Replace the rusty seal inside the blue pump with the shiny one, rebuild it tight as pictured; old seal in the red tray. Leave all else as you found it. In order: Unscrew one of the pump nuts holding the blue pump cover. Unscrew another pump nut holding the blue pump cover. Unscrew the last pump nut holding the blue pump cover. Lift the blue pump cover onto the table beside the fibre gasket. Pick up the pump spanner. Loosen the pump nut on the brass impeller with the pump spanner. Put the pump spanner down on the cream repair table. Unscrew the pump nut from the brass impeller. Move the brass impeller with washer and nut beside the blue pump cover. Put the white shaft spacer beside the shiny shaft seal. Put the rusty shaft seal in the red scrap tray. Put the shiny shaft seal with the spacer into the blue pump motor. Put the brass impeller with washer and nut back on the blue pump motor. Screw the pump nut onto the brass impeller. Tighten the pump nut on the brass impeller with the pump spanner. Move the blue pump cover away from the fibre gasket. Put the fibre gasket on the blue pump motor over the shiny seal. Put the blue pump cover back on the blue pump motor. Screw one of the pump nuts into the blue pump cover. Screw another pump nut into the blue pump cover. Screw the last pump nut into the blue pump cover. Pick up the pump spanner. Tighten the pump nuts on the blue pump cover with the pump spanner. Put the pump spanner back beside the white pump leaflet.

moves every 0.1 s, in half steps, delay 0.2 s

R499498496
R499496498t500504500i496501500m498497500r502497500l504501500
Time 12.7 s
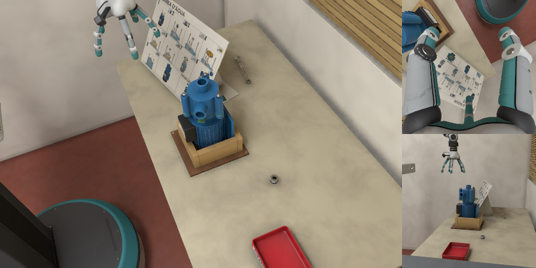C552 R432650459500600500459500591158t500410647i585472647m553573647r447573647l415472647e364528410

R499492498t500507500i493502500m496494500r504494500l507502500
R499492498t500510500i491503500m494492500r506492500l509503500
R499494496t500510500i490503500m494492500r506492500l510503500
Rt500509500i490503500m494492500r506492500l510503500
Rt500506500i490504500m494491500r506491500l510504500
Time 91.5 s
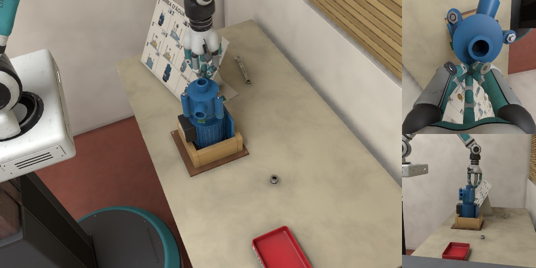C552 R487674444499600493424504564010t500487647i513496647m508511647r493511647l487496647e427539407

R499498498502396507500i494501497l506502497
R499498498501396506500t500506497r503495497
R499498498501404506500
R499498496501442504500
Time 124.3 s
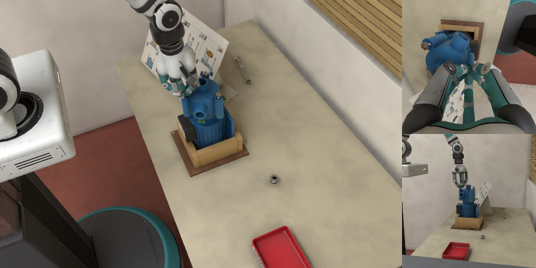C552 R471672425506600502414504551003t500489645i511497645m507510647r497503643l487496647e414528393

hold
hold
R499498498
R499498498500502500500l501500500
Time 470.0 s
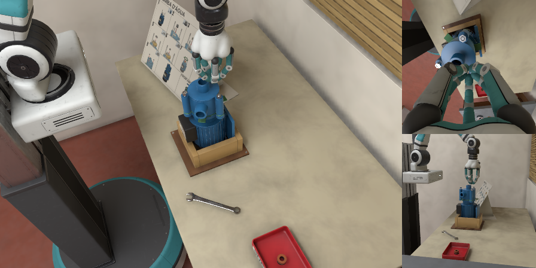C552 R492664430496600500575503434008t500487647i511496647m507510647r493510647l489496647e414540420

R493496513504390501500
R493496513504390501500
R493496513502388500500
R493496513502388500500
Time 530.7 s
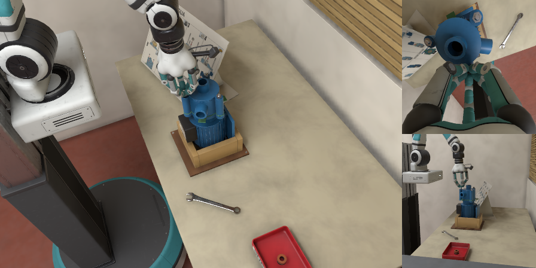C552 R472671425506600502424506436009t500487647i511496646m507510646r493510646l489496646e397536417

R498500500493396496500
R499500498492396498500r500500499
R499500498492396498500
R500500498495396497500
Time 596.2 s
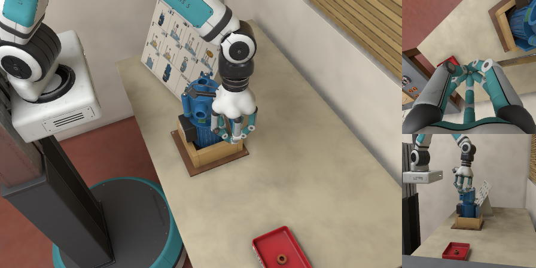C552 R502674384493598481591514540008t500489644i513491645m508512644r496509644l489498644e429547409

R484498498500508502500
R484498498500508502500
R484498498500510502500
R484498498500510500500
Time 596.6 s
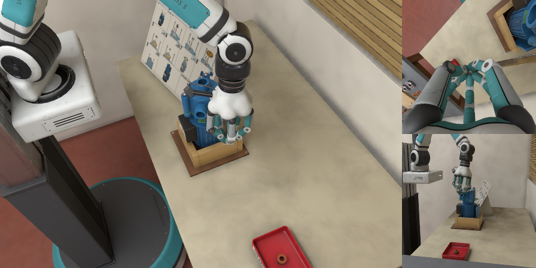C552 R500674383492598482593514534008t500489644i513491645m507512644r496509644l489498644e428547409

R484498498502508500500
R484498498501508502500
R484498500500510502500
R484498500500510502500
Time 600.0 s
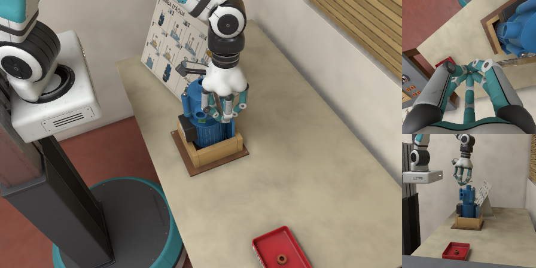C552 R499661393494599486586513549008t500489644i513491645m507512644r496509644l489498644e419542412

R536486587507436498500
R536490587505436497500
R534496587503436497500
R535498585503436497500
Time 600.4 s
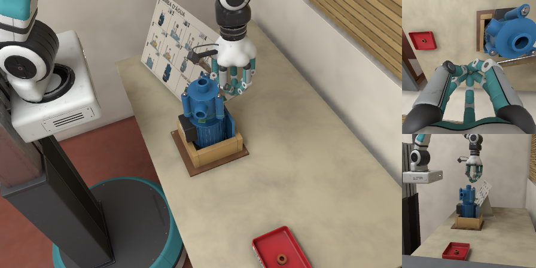C552 R507658413501599488553510584008t500489644i513491645m507512644r496509644l489498644e420542417

R535504585501438496500
R535506585501440496500
R534510587499440496500
R535512585498440493500
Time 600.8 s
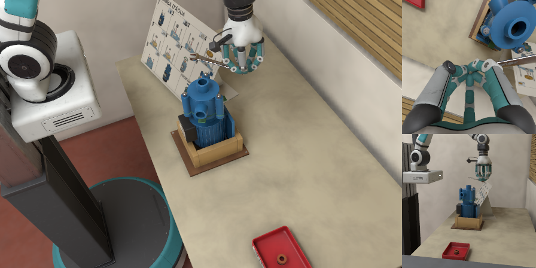C552 R515659432509599490509509599008t500489644i513491645m507512644r496509644l489498644e423544422

R532512580498444493500
R528510571497450495500
R521506550497464497500
R513504532499476498500
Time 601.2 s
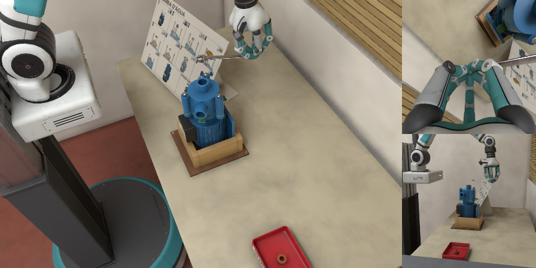C552 R523662450516599493467512594008t500489644i513491645m507512644r496509644l489498644e428547429

R506500518500486498500
R504498509500492498500
R501498502
hold
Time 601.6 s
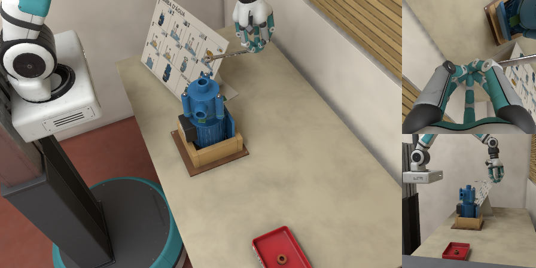C552 R526663457518598494452514587008t500489644i513491645m507512644r496509644l489498644e431549432

hold
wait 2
R490512491497498495500
R483526486492496492500
R486526490490496491500
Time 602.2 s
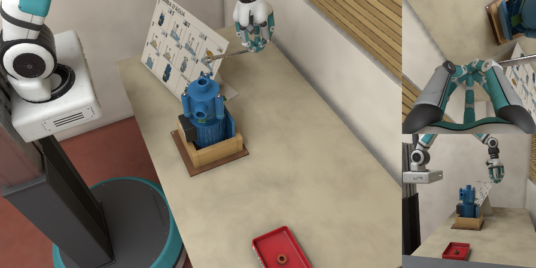C552 R526663457519598495451514586008t500489644i513491645m507512644r496509644l489498644e431549432

R491520496491498494500
R494514499
R497510497496500499500
hold
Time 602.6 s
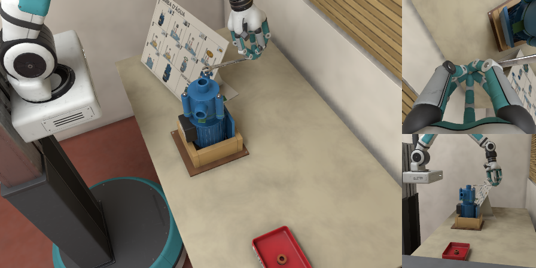C552 R523669456525596489450522584008t500489644i513491645m507512644r496509644l489498644e430549433

hold
hold
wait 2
R499502498498500500500
R500504498496502499500
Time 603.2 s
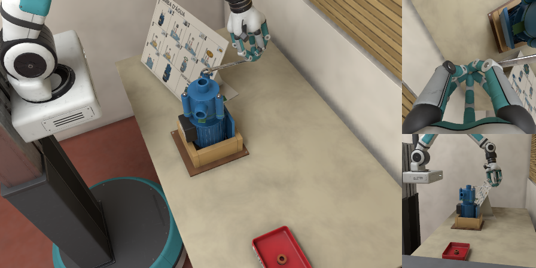C552 R523670456525596488450524584008t500489644i513491645m507512644r496509644l489498644e431549434

R498504500
R498504500
hold
R498500500
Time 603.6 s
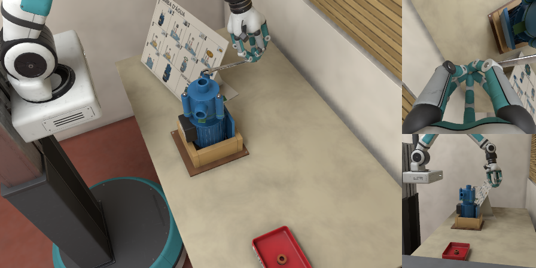C552 R523671456525596486451525584008t500489644i513491645m507512644r496509644l489498644e431550434

R499500498
hold
R499498494
R499498494
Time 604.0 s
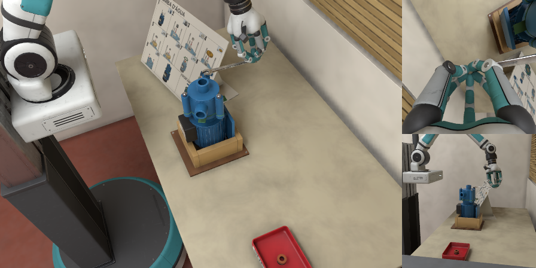C552 R523672456525596486451525584008t500489644i513491645m507512644r496509644l489498644e432550435

R501498494
R501498494
R501500494501500502500
R499500494503500503500
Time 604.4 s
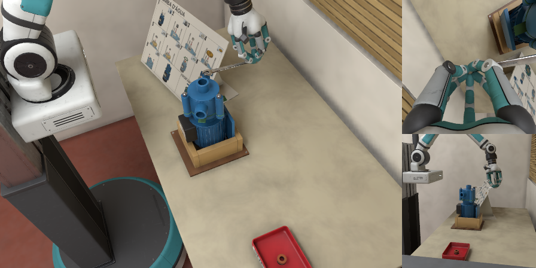C552 R524672455525596486451525584008t500489644i513491645m507512644r496509644l489498644e432550434

R499500496505500503500
R499502498507498504500
R498504500509498504500
R498504500509500504500
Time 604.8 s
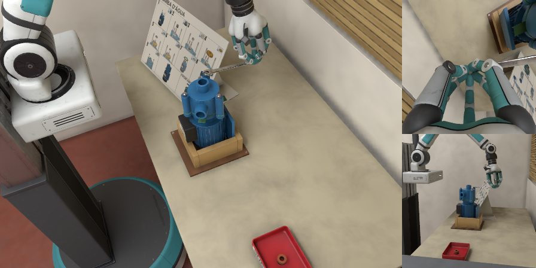C552 R524672455523597488451522584008t500489644i513491645m507512644r495509644l489498644e432551434

R499502498507500504500
R499502498505500503500
hold
R498500500
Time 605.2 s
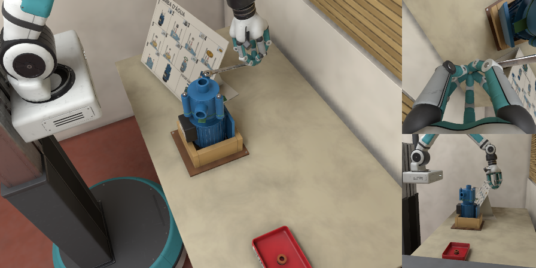C552 R524673455520598494450516585008t500489644i513491645m507512644r496509644l489498644e433551433

hold
R499498498
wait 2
R499498498500502500500
R499498494500504500500
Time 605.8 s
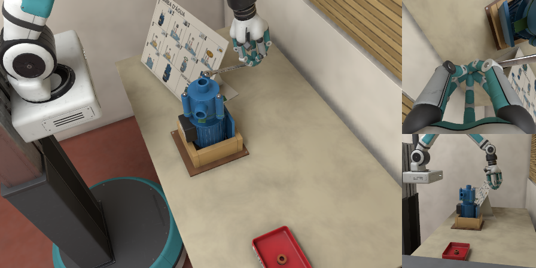C552 R524674455520598495450515585008t500489644i513491645m507512644r496509644l489498644e434551432

R500498490500508498500
R501496486502510499500
R501496486502510500500
R501498488500508500500
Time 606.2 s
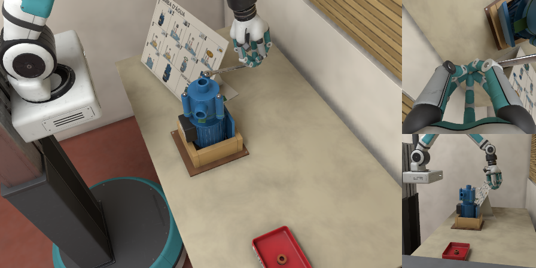C552 R524674454521598494453515587008t500489644i513491645m508512644r496509644l489498644e434551432

R499498487500508500500
R499498485500510500500
R499498485500510500500
R499498485498508500500
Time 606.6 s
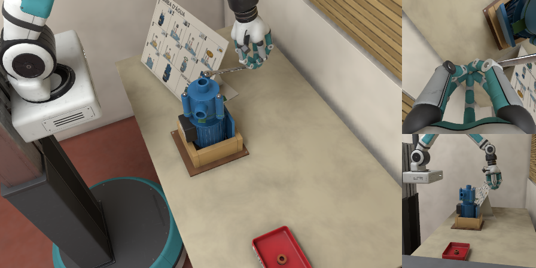C552 R525674452520598494459514590008t500489644i513491645m508512644r496509644l489498644e434551431

R499498485498508500500
R499498485500508502500
R499498485500510502500
R499498485500510500500
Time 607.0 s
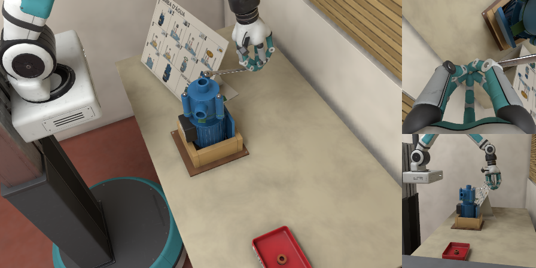C552 R525674449520598492465514592008t500489644i513491645m507512644r496509644l489498644e434551431

R499496487500508500500
R497496487498508500500
R498498485498510500500
R498498485500510500500
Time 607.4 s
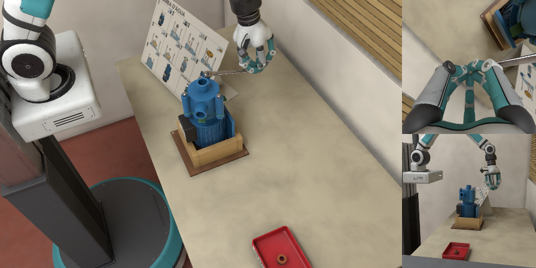C552 R525674447519598491471514595008t500489644i513491645m507512644r496509644l489498644e435551430

R498498485500508502500
R498498485500508502500
R498498485500510500500
R497498487500510500500
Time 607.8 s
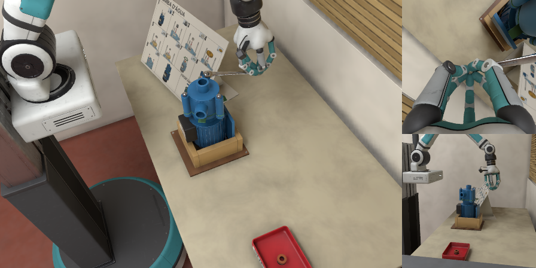C552 R525674444518598490477514596008t500489644i513491645m507512644r496509644l489498644e435551429

R497498487498508500500
R498498485498508501500
R498496485500510502500
R497498487500510500500
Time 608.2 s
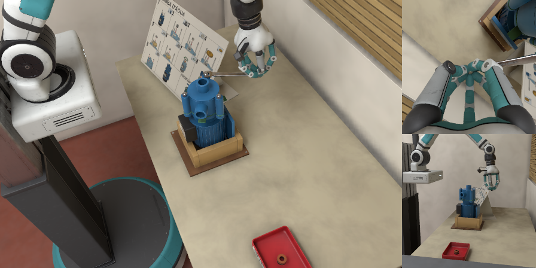C552 R525674442518598489483515597008t500489644i513491645m507512644r496509644l489498644e435551429

R495498486500508500500
R496498484500508500500
R496498484500510500500
R495498486498510501500
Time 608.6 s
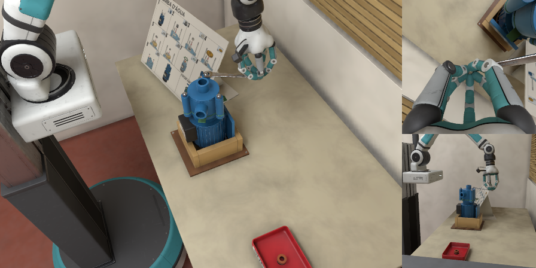C552 R525674439517598488490514598008t500489644i513491645m507512644r496509644l489498644e435551428

R495498486498508501500
R495498486500508500500
R496496484500510500500
R496498484500510502500
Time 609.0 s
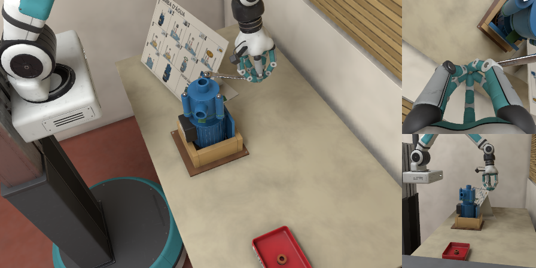C552 R525674437516598486496515599008t500489644i513491645m507512644r496509644l489498644e435551428

R495500486500508502500
R493498486500508500500
R493496486500510500500
R494498484498510501500
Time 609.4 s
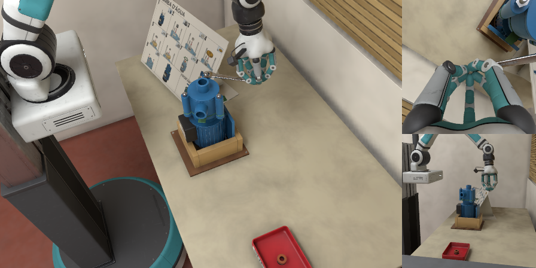C552 R524674434515598486502514599008t500489644i513491645m507512644r496509644l489498644e435551427

R493500486498508501500
R493500486500508502500
R493498486500510502500
R493498486500510500500
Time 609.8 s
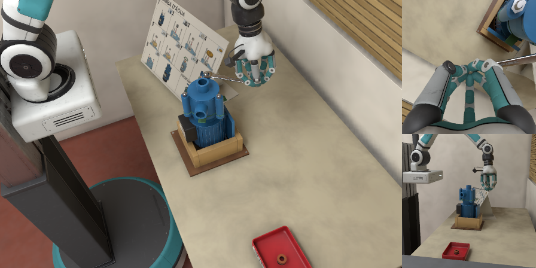C552 R523674432515598484509514599008t500489644i513491645m507512644r496509644l489498644e434551426

R493498486500508500500
R491498485500508502500
R491498485500510502500
R491500485500510502500
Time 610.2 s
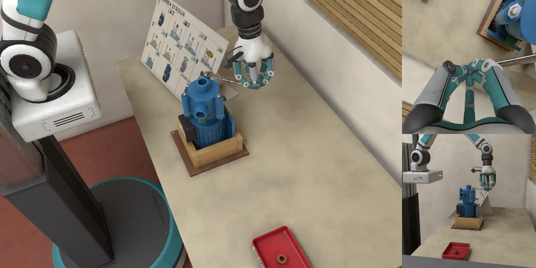C552 R523674430514598484515514598008t500489644i513491645m507512644r496509644l489498644e434550425

R491498485500508502500
R491498485498508501500
R491498485498510500500
R491498487500510500500
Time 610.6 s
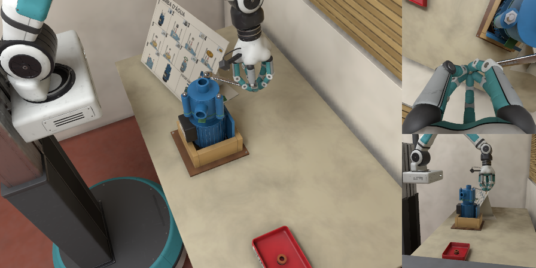C552 R521674427512598483521514597008t500489644i513491645m507512644r496509644l489498644e434550425

R491498485500508502500
R491500485500508502500
R491498487500510502500
R491498487500510502500
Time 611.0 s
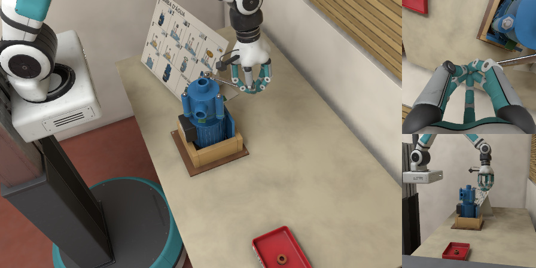C552 R520674425511598482527514595008t500489644i513491645m507512644r496509644l489498644e434550424

R491498485500508502500
R489498485500508502500
R489498487500510500500
R489500487500510500500
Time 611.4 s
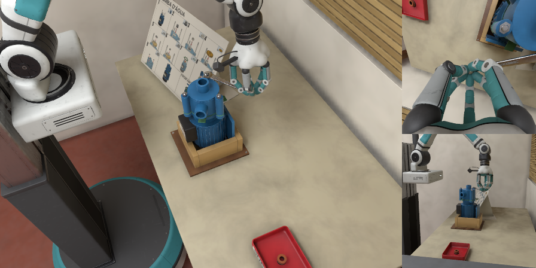C552 R519674423510598482533514593008t500489644i513491645m507512644r496509644l489498644e433549423

R489498487500508502500
R489498487500508502500
R489500487500510502500
R489500487500510502500
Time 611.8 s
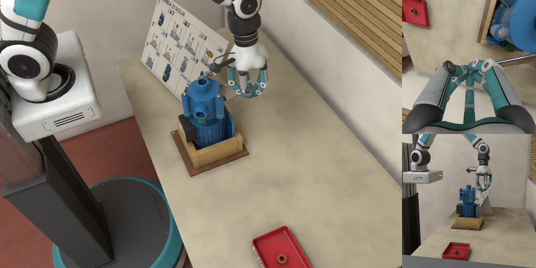C552 R518674421509598481539514591008t500489644i513491645m507512644r496510644l489498644e433549423

R489498487500508502500
R489498487500508502500
R487500486500510502500
R487500486500510502500
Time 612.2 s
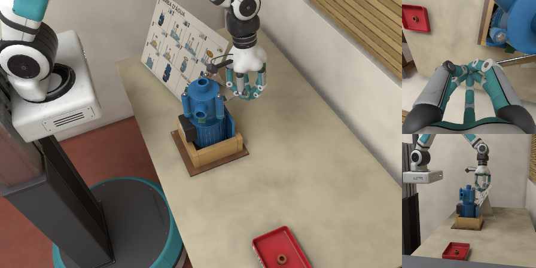C552 R516674419508598481545514588008t500489644i513491645m507512644r496510644l489498644e432549422

R489498487500510502500
R488498489500508502500
R486498488498508501500
R487498486498510501500
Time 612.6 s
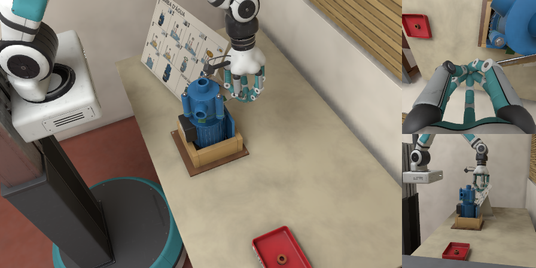C552 R514674417506598480551514585008t500489644i513491645m508512644r496510644l489498644e432548421

R487498486500510502500
R486500488500508502500
R486500488500508502500
hold
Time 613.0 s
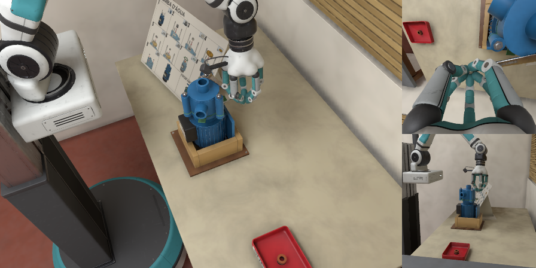C552 R513674416505598480557514581008t500489644i513491645m508512644r496510644l489498644e431548421

hold
hold
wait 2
R502498500500494502500
R509498504500488502500
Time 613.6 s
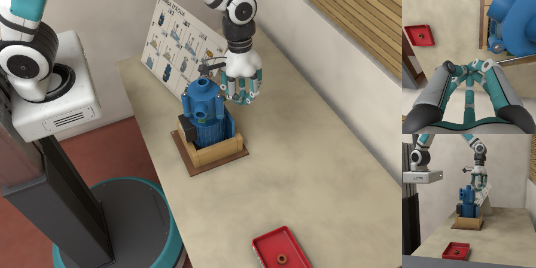C552 R512674415505598480559514580008t500489644i513491645m507512644r496510644l489498644e430547420

R514500503500488502500
R515498499500492500500
R516496494500496500500
R515492489
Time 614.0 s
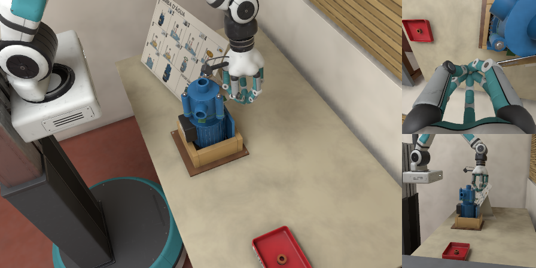C552 R514674416505598480553515583008t500489644i513491645m507512644r496509644l489498644e432548421

R508480492
R505466497
R503458503
R506460510502504500500
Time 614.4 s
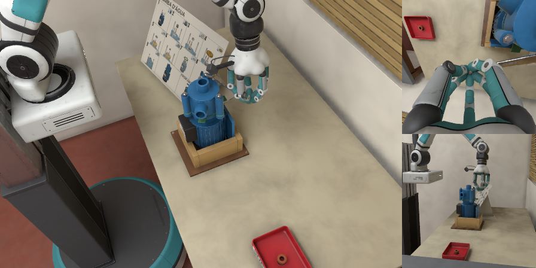C552 R517671414505598480552515584008t500489644i513491645m507512644r496509644l489498644e432549420

R519480525504514499500
R535502542505522497500
R549520559507530498500
R558528572509536496500
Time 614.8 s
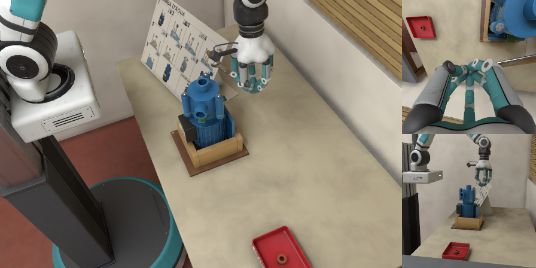C552 R520665418505598481558513580008t500489644i513491645m507512644r496509644l489498644e431548421

R557538578509534496500
R551546578507526496500
R541554576505520497500
R535560575505514497500
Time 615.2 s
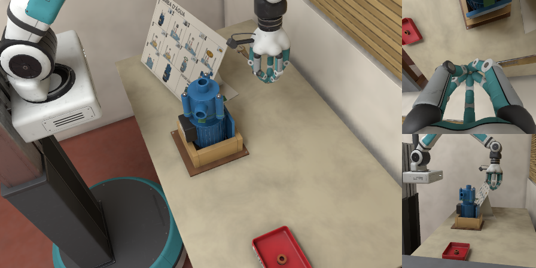C552 R532673434503599485576508565008t500489644i513491645m507512644r496509644l489498644e443557427

R533566574502508499500
R531568574502506499500
R529568575502506499500
R525566574503506497500
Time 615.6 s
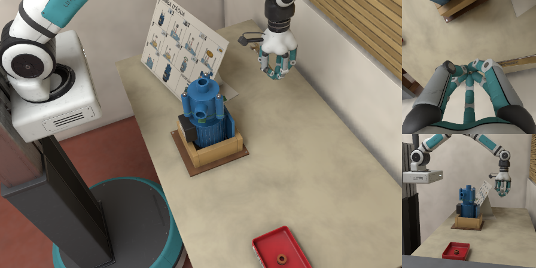C552 R540686451502599486582506557008t500489644i513491645m507512644r496509644l489498644e453570435

R516568576502506499500
R506568576502506499500
R490564574502506499500
R476560570
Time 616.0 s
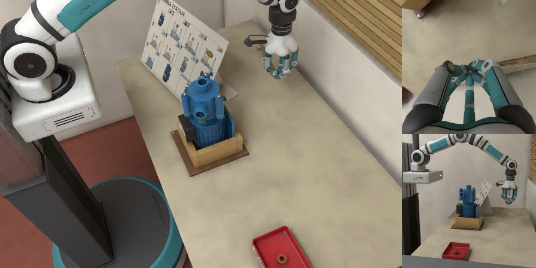C552 R545702468502599487585506553008t500489644i513491645m507512644r496509644l489498644e461586444

R464556569502504499500
R455552567504504499500
R451550564504504499500
R450550562502504499500
